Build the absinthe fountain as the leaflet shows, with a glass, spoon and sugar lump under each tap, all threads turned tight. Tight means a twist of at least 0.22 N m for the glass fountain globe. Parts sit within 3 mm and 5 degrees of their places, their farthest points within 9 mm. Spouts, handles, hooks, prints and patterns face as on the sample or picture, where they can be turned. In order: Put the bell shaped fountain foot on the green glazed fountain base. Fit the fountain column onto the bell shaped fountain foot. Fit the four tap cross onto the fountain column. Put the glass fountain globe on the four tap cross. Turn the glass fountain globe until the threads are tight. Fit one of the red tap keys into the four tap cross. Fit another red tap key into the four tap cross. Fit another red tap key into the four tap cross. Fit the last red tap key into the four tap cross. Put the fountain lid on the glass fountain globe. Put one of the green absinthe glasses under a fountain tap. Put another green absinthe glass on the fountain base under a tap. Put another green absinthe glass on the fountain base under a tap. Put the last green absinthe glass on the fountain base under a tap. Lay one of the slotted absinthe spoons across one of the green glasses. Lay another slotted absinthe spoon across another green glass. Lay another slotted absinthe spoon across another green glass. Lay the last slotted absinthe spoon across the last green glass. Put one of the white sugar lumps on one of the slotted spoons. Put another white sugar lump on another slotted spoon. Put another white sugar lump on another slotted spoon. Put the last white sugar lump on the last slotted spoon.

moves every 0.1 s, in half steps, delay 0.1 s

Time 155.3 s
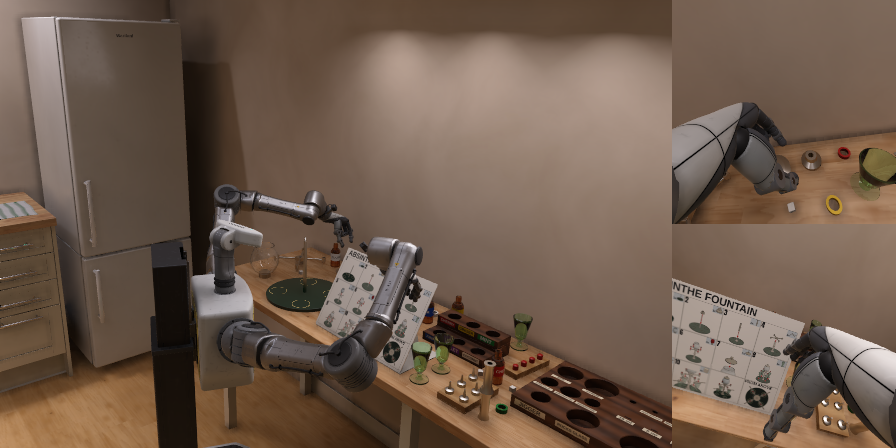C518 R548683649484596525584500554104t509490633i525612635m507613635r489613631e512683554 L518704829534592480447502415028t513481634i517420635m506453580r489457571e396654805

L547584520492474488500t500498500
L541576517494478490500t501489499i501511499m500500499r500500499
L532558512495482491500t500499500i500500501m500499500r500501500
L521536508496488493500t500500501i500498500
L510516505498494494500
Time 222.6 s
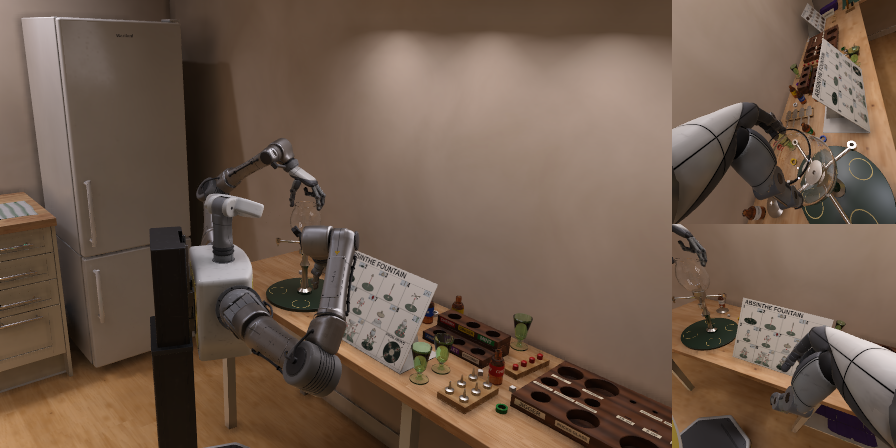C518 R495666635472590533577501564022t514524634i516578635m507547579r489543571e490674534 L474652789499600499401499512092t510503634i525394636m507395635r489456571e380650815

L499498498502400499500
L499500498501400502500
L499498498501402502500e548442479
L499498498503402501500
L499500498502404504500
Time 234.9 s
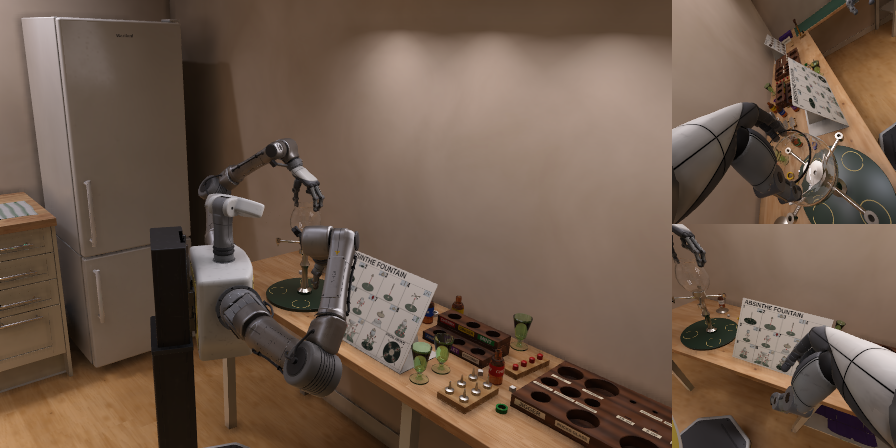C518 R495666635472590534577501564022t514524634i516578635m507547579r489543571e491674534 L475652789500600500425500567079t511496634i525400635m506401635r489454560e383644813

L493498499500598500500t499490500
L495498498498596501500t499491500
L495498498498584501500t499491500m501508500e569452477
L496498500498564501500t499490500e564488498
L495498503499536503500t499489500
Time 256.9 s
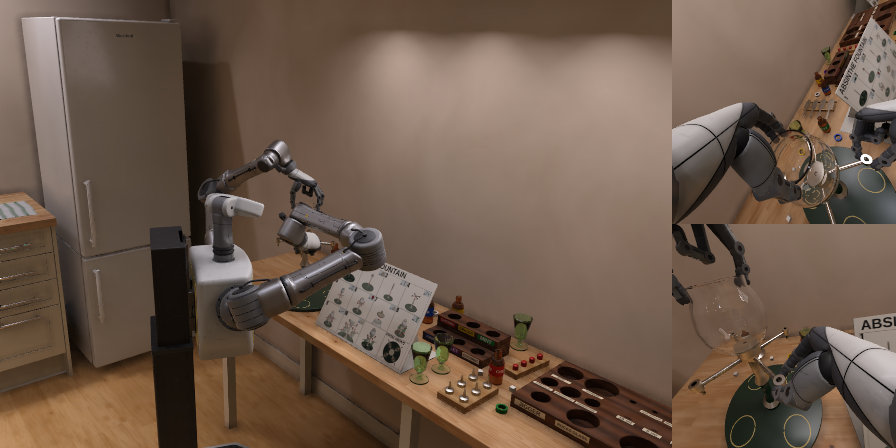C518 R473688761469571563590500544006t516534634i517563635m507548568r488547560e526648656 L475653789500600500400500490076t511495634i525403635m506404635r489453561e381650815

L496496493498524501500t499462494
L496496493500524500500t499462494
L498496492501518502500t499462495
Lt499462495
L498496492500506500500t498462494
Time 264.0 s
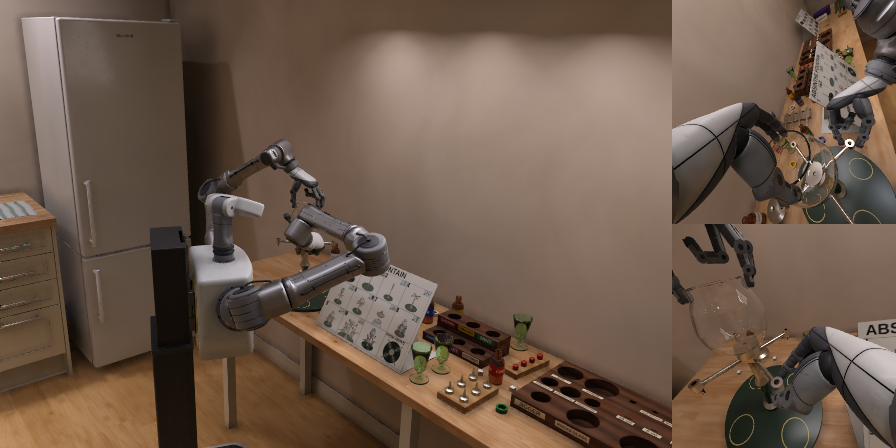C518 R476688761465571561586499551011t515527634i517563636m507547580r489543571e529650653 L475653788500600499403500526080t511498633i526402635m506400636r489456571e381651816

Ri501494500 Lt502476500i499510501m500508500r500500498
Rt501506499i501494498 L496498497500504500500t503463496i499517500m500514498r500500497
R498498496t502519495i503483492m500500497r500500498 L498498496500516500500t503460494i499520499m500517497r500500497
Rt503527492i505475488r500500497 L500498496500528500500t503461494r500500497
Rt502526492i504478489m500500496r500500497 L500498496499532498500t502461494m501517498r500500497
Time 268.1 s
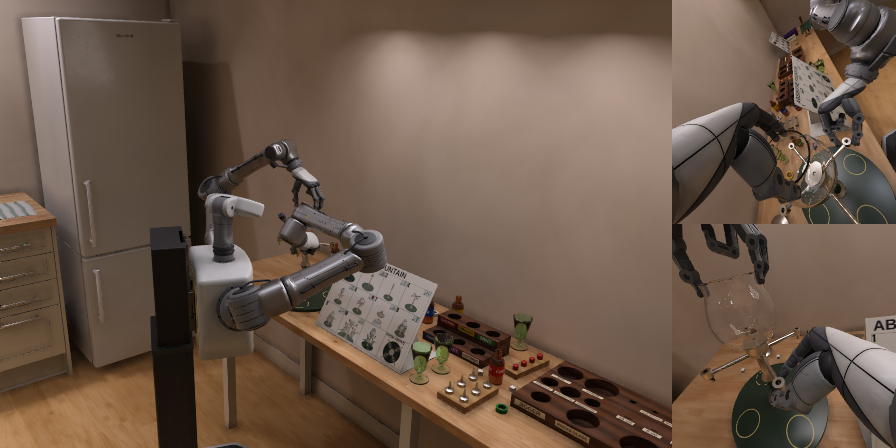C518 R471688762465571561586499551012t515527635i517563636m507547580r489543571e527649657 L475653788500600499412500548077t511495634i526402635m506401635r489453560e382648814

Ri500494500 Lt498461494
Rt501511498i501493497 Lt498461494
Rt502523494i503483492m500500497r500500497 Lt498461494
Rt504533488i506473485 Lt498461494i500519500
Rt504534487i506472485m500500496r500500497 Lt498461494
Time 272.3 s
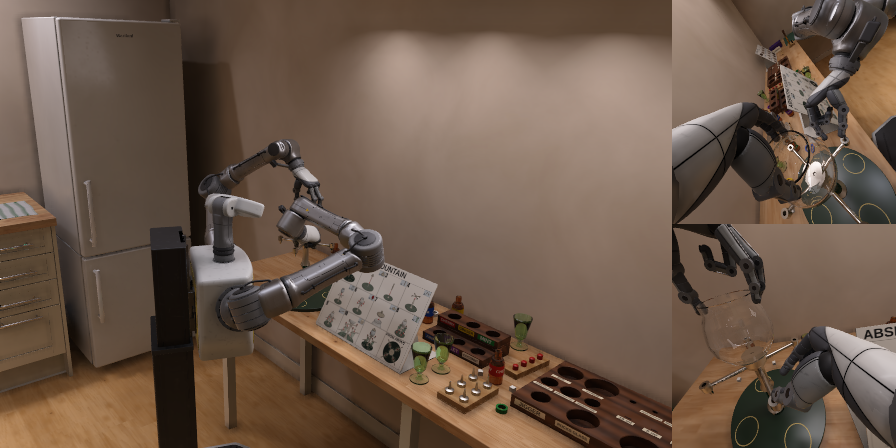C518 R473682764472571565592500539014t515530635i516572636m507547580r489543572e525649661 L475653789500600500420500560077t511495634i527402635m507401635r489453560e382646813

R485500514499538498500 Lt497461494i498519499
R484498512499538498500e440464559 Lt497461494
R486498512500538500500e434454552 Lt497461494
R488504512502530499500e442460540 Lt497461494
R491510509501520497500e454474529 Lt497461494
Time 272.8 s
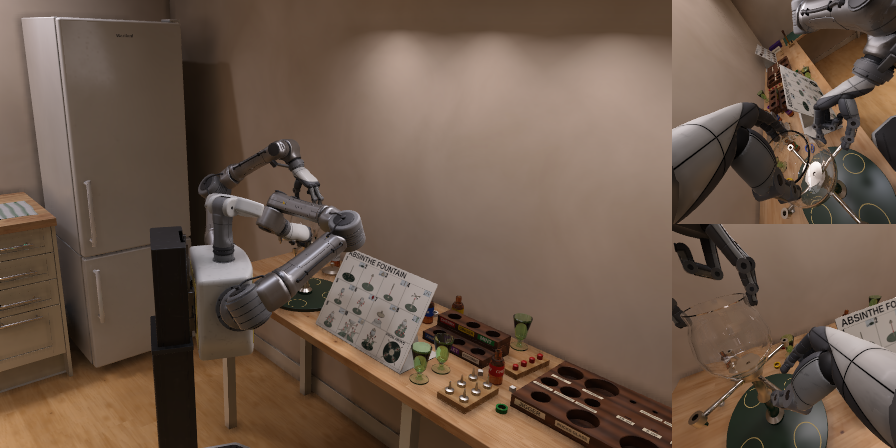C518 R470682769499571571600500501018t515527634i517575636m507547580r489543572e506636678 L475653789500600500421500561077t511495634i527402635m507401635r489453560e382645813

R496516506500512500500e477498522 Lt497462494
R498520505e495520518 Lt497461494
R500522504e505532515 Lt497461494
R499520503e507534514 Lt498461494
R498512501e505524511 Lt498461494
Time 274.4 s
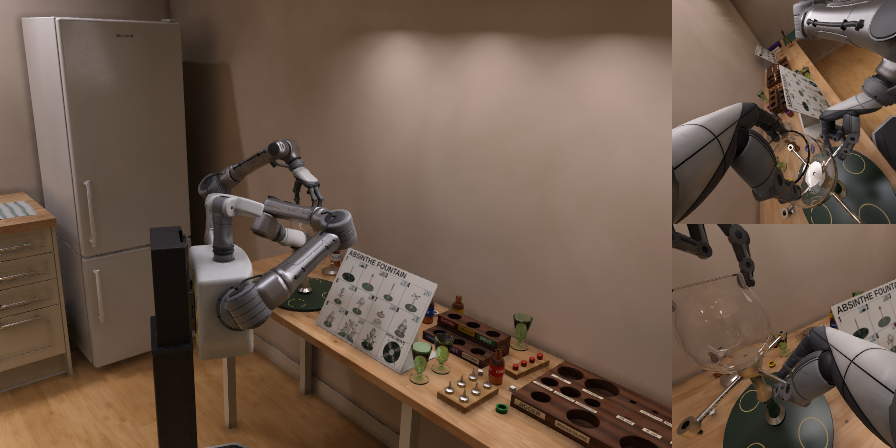C518 R470689771504571571600500494001t516538635i517562636m507547580r489543571e505641683 L475653789500600500421500561077t511495634i527403635m507402635r489453560e382645813

Rt500503499i500496499 Lt498461494
Rt502517494i503483493m500500498r500500498 Lt499461494
Rt503530488i505472486m500500496r500500497 Lt499461494
Rt504535483i507467481r500500497 Lt499461494
Rt504534484m500500497r500500497 Lt499461494
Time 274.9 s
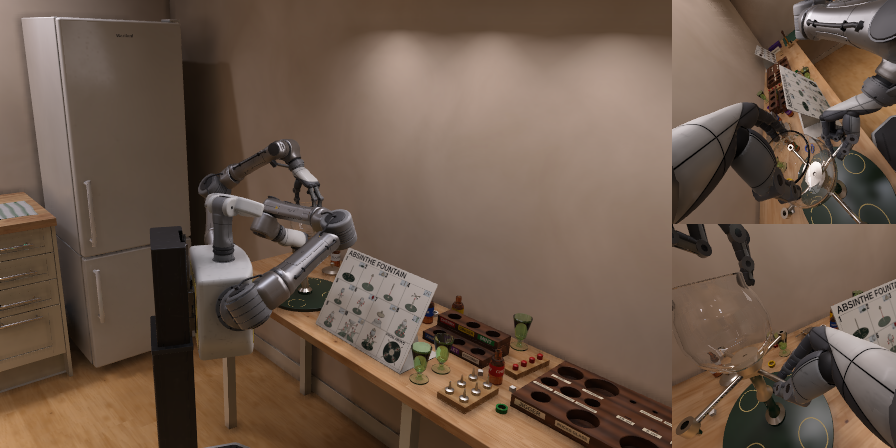C518 R470689772504571571600500494000t517540634i518559636m507547577r489543569e505641683 L475653789500600500421500561077t511495634i527403635m507402635r489453560e382645813

Rt504534484i506467482m500500497r500500497 Lt499461494
Rt504534484i507468482m500500497r500500497 Lt499461494
Rt504534484m500500497r500500497 Lt499461494
Rt504534484m500500497r500501497 Lt499461494
Rt504533484m500500497r500501497 Lt499461494
R498494496500498500500t504533484m500500497r500501497 L498498496500498500500t499461494
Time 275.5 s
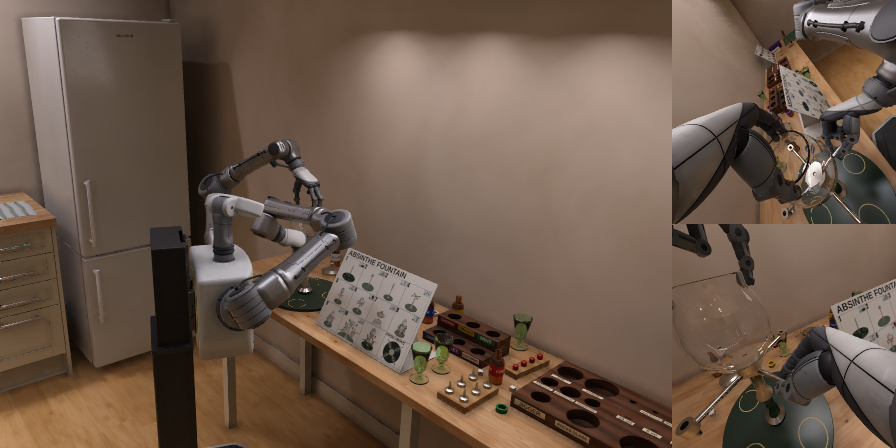C518 R470689772504571571600500494000t517540634i518559635m507547572r489544564e505641683 L475653789500600500421500561077t511495634i527403635m507402635r489453560e382645813

R502494495500494500500t504533484m500500497r500501498e505492491 L498500496500494500500t499461494
R504494494502490499500t504533484m500501497e509486482 L498500496500490500500t499461494
R508494494502486499500t504534484r500502499e514488478 L498500496500488500500t499461494
R510494493500486500500t504534484e516488474 L498500496500486500500t499461494
R508494494500488500500t504534483 L498500496500486500500t499461494
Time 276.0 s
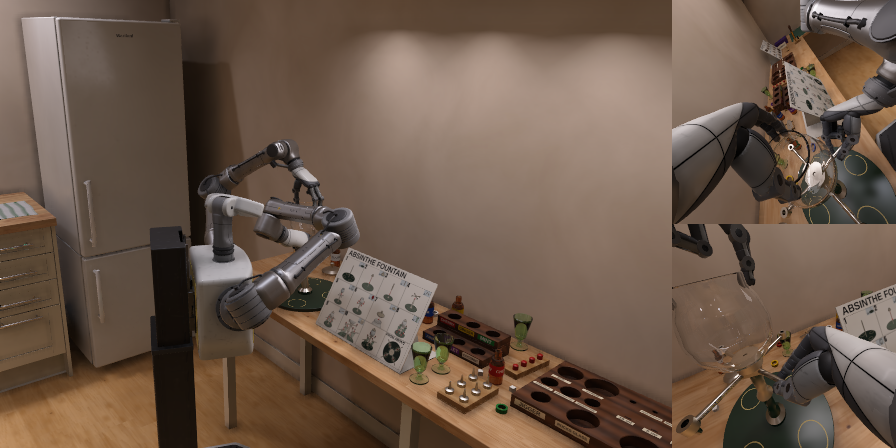C518 R471689771498571571600500503000t517540634i518559635m507548568r489547560e507638679 L475653789500600499416500554077t511495634i527403635m508401635r489453560e382647814

R506494495500490500500t504534484 L498500496500488500500t500461494
Rt504534483 Lt500461494
Rt504534483 Lt500461495
Rt504534484 Lt500461495
Rt504534484 Lt500461495
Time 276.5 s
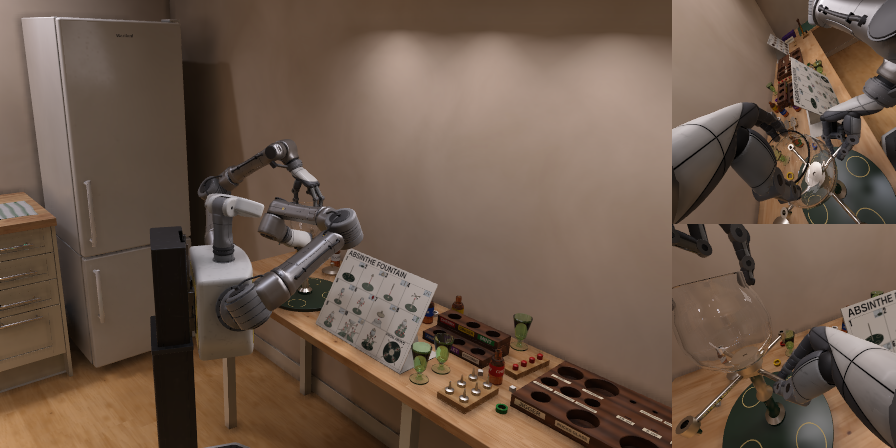C518 R472689771495571571600500507000t517540634i518559635m507548568r489547560e509639677 L475653789500600499413500550077t511495634i527403635m508402635r489453560e382648814

Rt504533484 Lt500461494
Rt504533484 L498500496502506499500t500461494
Rt504533484 L498498496502512499500t500461495
Rt504534484 L498498496500518500500t501461495
Rt504534484 L498500496500522500500t501461495
Rt504534484 L498500496500524500500t500461495
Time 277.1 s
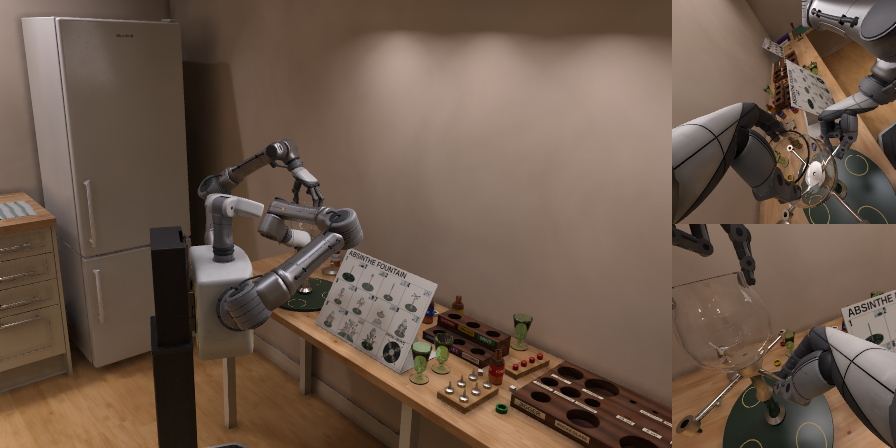C518 R472689771495571571600500507000t517540634i518559635m507548568r489547560e509639677 L475653789500600500417500556077t511495634i526402635m506402635r489453560e382647814

Rt504534483 L498498496500524500500t500462495i500520500
Rt504534483 L501498497500522500500t500462495i501521500m501517499
Rt504535483 L500500496500520500500t500462495
Rt504535483 L500500496500516500500t500462494
Rt504535483 Lt499462494
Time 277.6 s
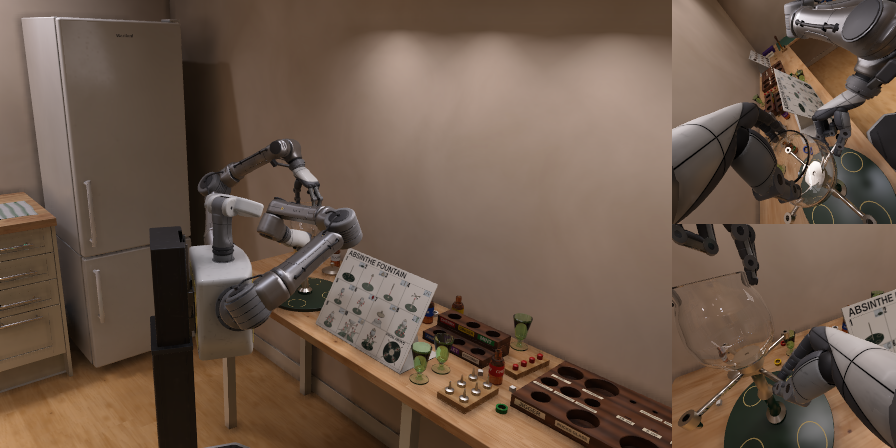C518 R471689771495571571600500507000t517539634i518558635m507548568r489547560e509639677 L475653789500600500426500567077t511494634i526401635m504402636r489453560e383643812

Rt504535483 Lt499462494
Rt504535483 Lt499462494
R508496494500498500500t504535483 Lt499462494
R508496494500494500500t504535483 Lt499462494m503517498
R510496493502492499500t504535483i506469483 Lt499462494
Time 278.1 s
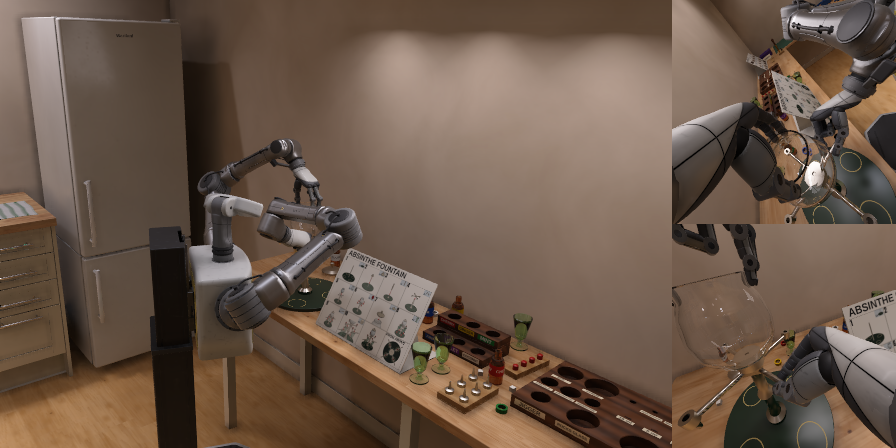C518 R471689771494571570600500508000t517539634i518558635m507548568r489547560e509639676 L475653789500600500427501568076t511494634i527402635m504401636r489453560e383643812

R512496492502492499500t504536483 Lt499462494i498520499
R512496492500492500500t504536483 Lt498463494
R513496494500492500500t504536483 Lt498463494
R513496494500492500500t504536483 Lt498463494
Rt504536483 Lt498463494
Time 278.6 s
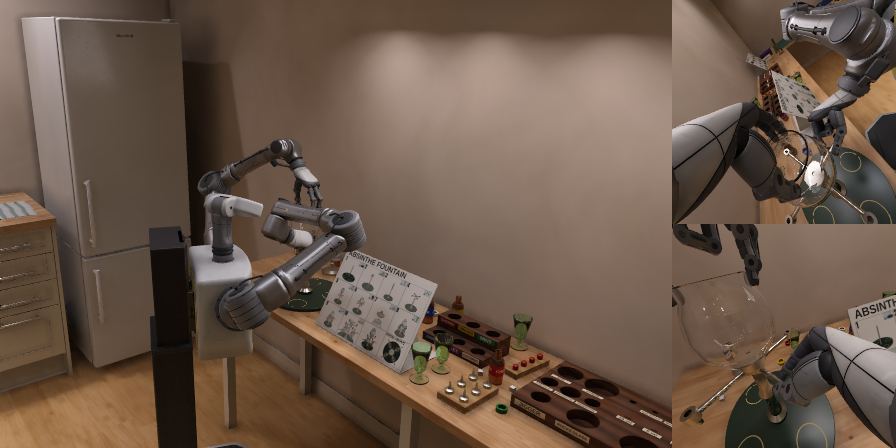C518 R472689771490570570599500514000t516538635i518558635m507548568r489547560e512640674 L475653789500600500427500568076t511494634i527402635m505401636r489453560e383642812

Rt504537483i506470484 Lt498463494
Rt504537483 L499498498t498463494
Rt504537483 Lt498463494i498521499
Rt504537483 L499498498500506500500t498464494m503518498
Rt504537483 L499498498500502500500t497463494
R504496494500500500500t504537483 L499500498500498500500t497464494
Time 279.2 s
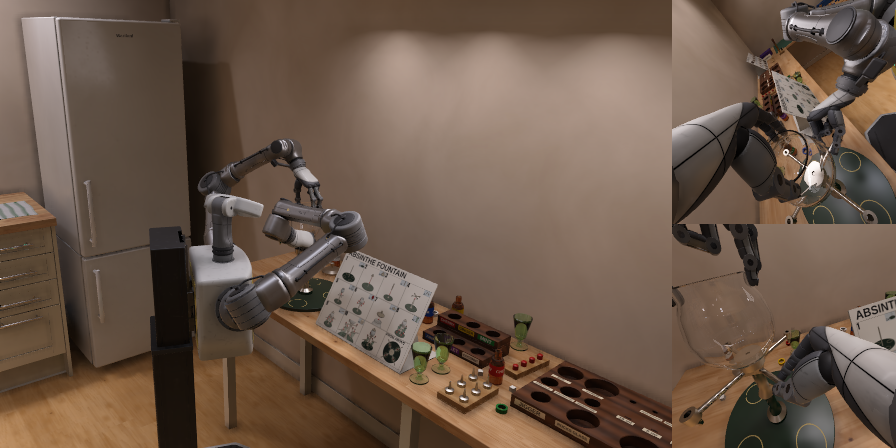C518 R473689771489571570599500515000t516538635i518557635m507548568r489547560e513640673 L475653789500600499426501567076t511493634i527401635m505401636r489453560e383643812

R504496494500502500500t504537483 L498498496500496500500t497464494
Rt504536482 L498498496502496499500t497463494
Rt504536482 L498498496502496499500t497463494
Rt504536482 L498498496500496500500t497463494
Rt504535483i506469483 L498498496500498500500t497463494
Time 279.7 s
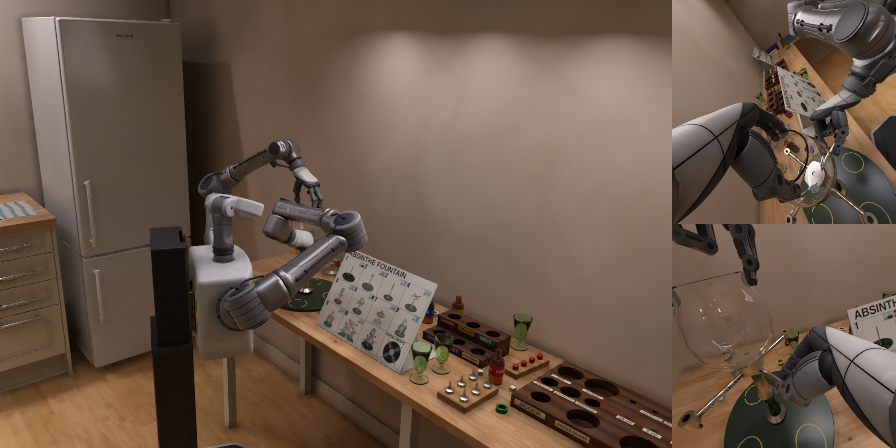C518 R473689771490571570599500514000t517539634i518558635m507548568r489547560e512640673 L475653789500600500422501562076t511494634i528402635m507401636r489453560e382645813

R500494496t504535483 Lt498463494i496521499
Rt504535483 Lt498463494
Rt504535483 Lt498463494
R498494496502500499500t504535483 Lt498463494
R498494496502502499500t504535483 L498498496500504500500t498463494
R496494497500502500500t504535483 Lt498463494
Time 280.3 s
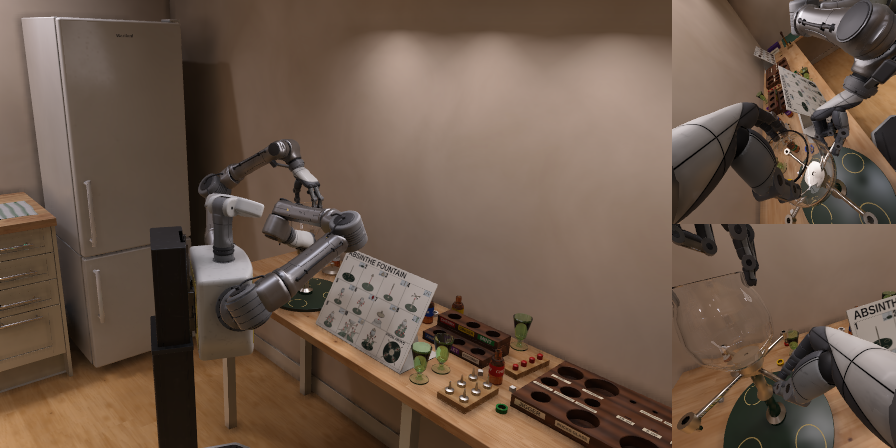C518 R473689771491570570599500513000t517540634i518558635m507548568r489547560e512640674 L475653789501600500422501562076t511494634i528402635m507401636r489453560e382645813

R496494497500502500500t504535483 L499498498500506500500t498463494
R495494498500504500500t504535483 L497498499500508500500t498463494
Rt504535483 Lt498463494
R495494498500502500500t504535483 L499498498500506500500t498463494
Rt504535483 Lt498463494
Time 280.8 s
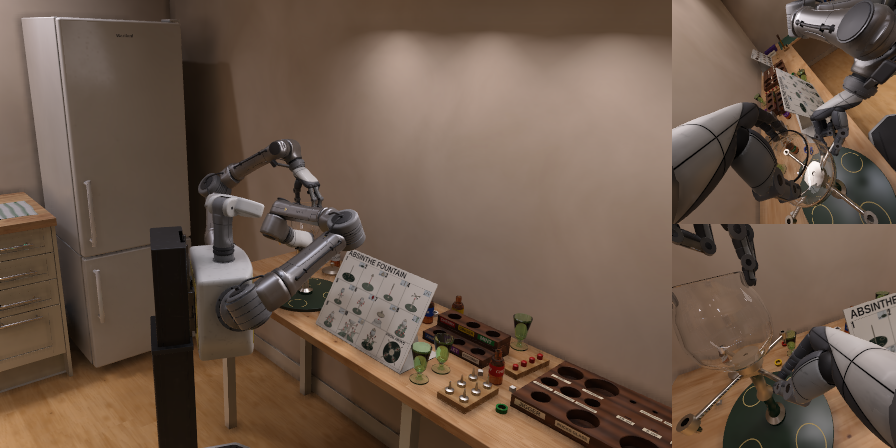C518 R473689771494571570600500509000t517540634i518558635m507548568r489547560e510639675 L475653789500600500424501565076t511494634i527402635m506401636r489453560e383644813

Rt504535483 Lt498463494i496521499
Rt504535483 Lt498463494
Rt504535483 Lt498463494
Rt504535483 Lt498463494m502518498
Rt504535483 L497498499500506500500t498463494
Rt504535483 L497498499500510500500t498463494
Rt504535483 Lt498463494
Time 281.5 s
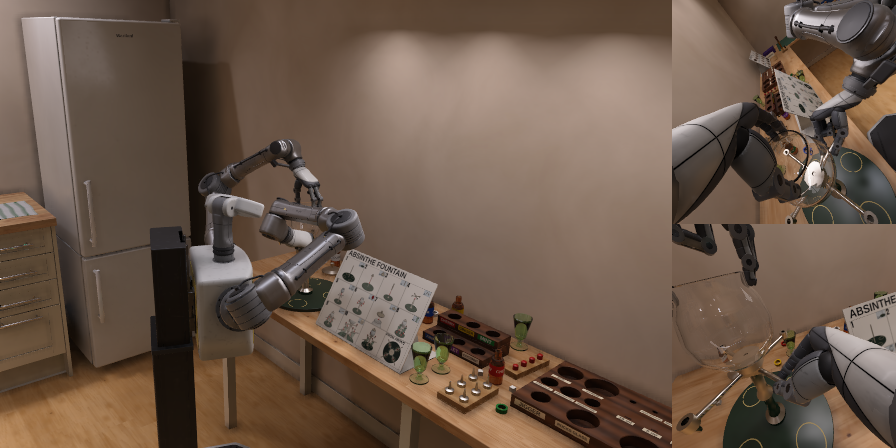C518 R472689771494571570600500509000t517540634i518558635m507548568r489547560e510639676 L475653789500600499425501566076t511494634i527402635m506401636r489453560e383644813

Rt504534483 Lt498463494
Rt504534483 Lt498463494
Rt504535483 Lt498463494
Rt504535483 Lt498463494
Rt504535483 Lt498463494
Rt502523491i504478490 Lt498476498i498514500m501512499
Rt500506498i501495498 Lt499494500i499503500m500503500
Rt500499500i500501500 Lt500501500i500499500m500499500
hold
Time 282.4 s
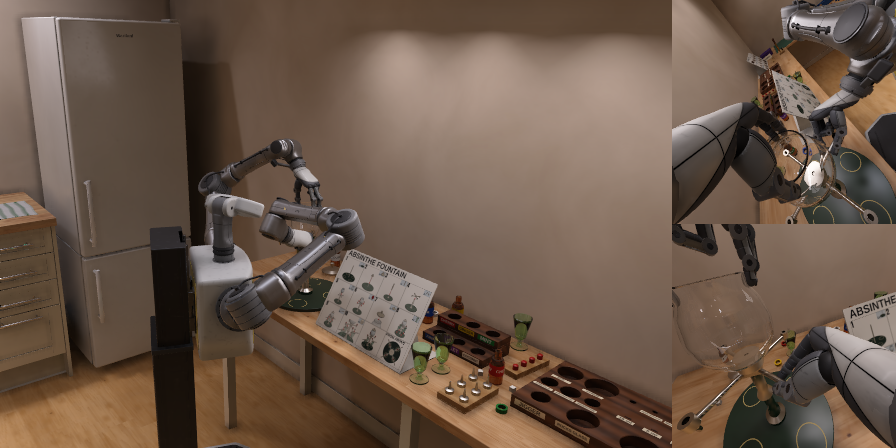C518 R472689771494571570600500509000t516538634i518560636m507548568r489547560e510639676 L475653789500600499427501568078t511495634i527400635m506400636r489453560e383643812

hold
Rt500500499i500500499 L498498496t500501500i499500500m501500500
Rt500498499i500503499 Lt500503500i499497500m500497500
Rt499494499i499508499m500499505r500498504 Lt499508500i499493500m500492500r500502504
Rt498490500i498512500r500499505 Lt498510500i499493501m500489500r500501506
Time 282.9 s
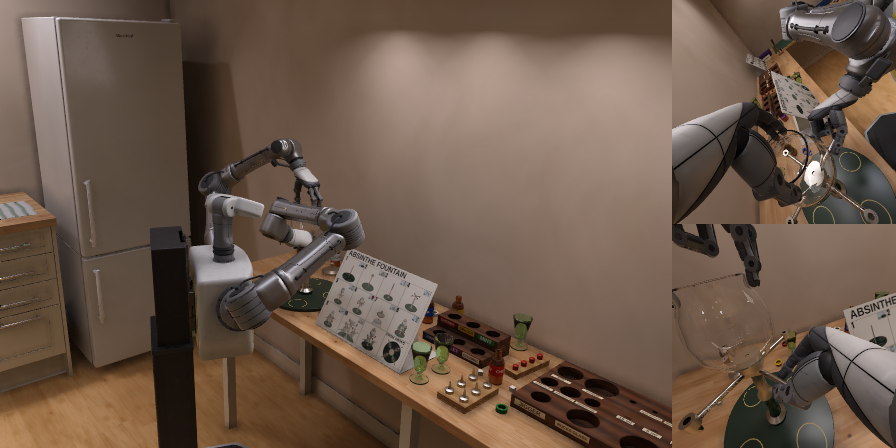C518 R472689771493571570600500509004t516535634i517563635m507548568r489547561e510639675 L475653789500600499427501569085t511498633i526397635m507397636r489453561e383643812

Rt499492500i499510500m500499508r500499506 Lt499508500i500493500r500501506
Rt499497501r500499506 Li500497500r500501506
Ri500501500m499500505 Lt500501500i500501500m500500499
Rr500499504 Lt500499500r500501503
Rm500500502r500499502 Lm500502500
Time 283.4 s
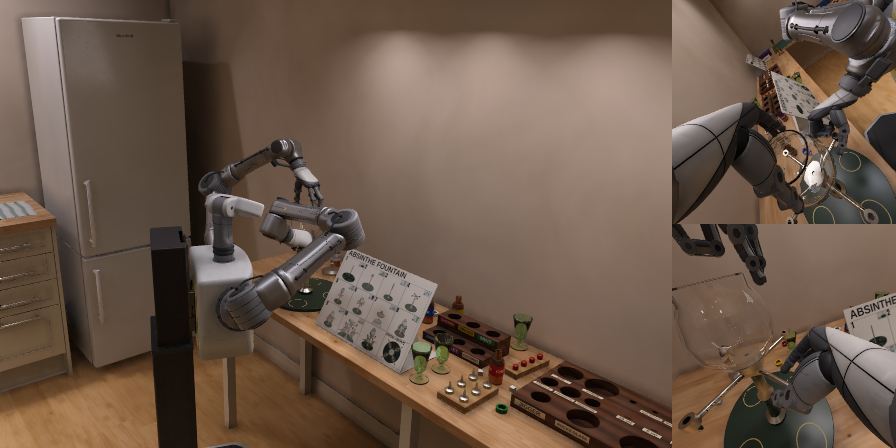C518 R472689771493571570600500509017t515527635i516574635m507547578r489544570e510639675 L475653789500600499427501569102t509508633i526390635m507388635r489456570e383643812

Rm500500502 Lm500502500
Lm500503500
Lr500500501
R500494496 L498494496
R500480491 L498482496
R499466485 L498466496
R499452476 L496448495500498500500
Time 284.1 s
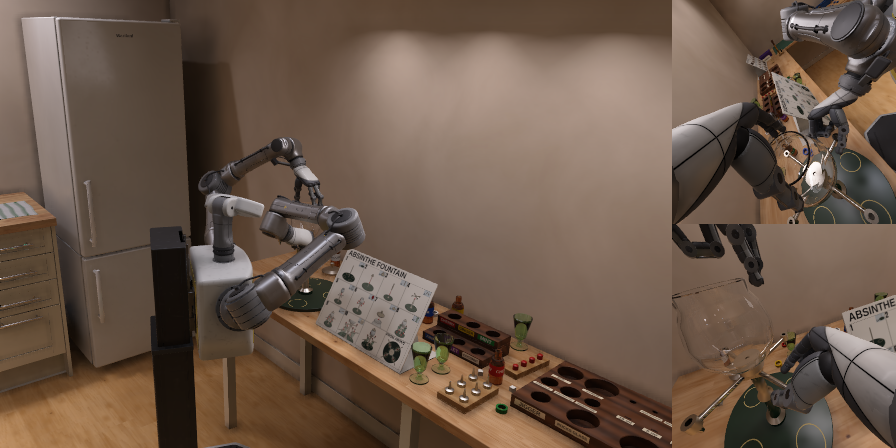C518 R472686770493571570600500509016t515528635i516574635m507547580r489543571e510638675 L475651789500600499427501569099t509506633i526391635m507391635r489456572e383642812

R503446465 L491444491498494501500
R508452454499498498500 L484458486496486502500
R515466444496496497500 L477476480495478504500
R525484432492492497500 L471490477492472506500
R536498420489488496500 L467496474489470505500
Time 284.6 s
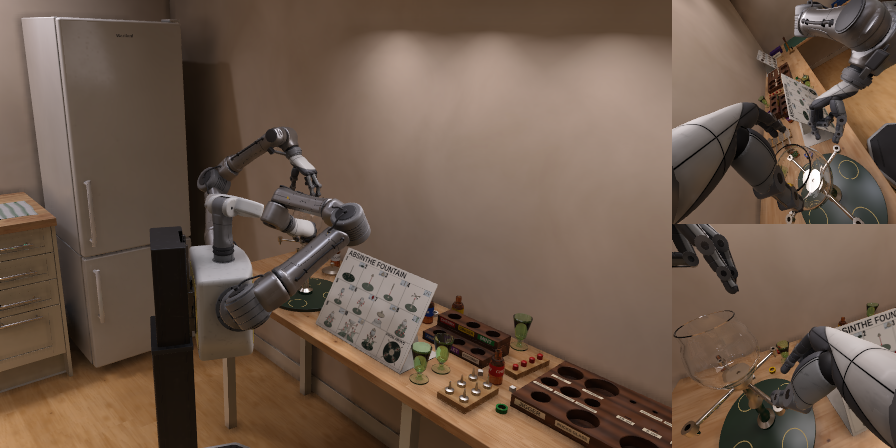C518 R475675759493572569599499511016t515528635i516574635m507547580r489543571e513631664 L471640786498600496419501559099t509506633i526391635m507391635r489456572e383638809

R542504413487488497500 L466498472491468504500
R544506407487488495500 L466498472492468506500
R543506405487486495500 L467498474490470507500
R543506405485486496500 L470498475491474504500
R544506407485486496500 L477498480493480504500
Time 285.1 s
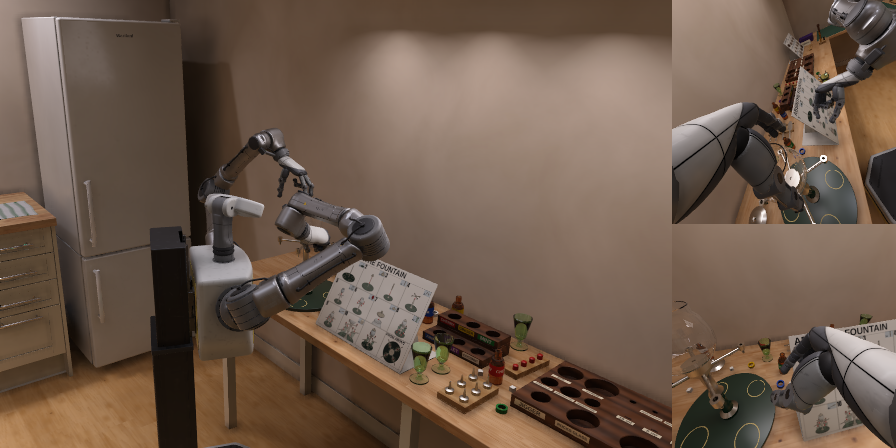C518 R487677734488580559597497524016t515528635i516574635m507547580r489543571e526633639 L462640779496599486405501532099t509506633i526391635m507391635r489456572e381649815

R545506406486486494500 L485498487495486504500
R545508406487488495500 L492498493
R544506407485488496500
R544506407485486496500
R544506407487486495500
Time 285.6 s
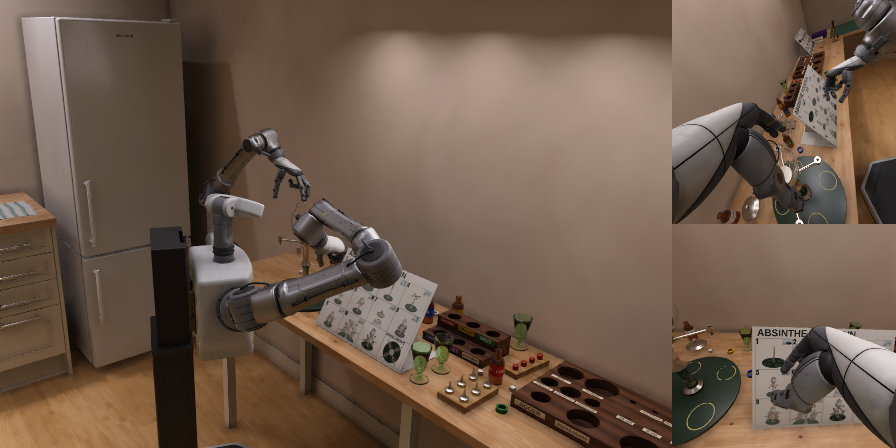C518 R500680706485588545593497537016t515528635i516574635m507547580r489543571e530641600 L460640777496598482403500524099t509506633i526391635m507391635r489456572e381653816

R544506407487486495500
R544506407485486496500
R542508408485488496500
R541508411487488495500
R538506419488488495500
